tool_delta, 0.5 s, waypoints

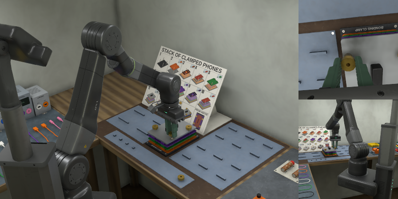R 27 953 1473, 0 100 0, -64 0 77, 23. Camera 1038, -3 47 88, 100 7 0

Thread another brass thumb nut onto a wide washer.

R500499510500500500492
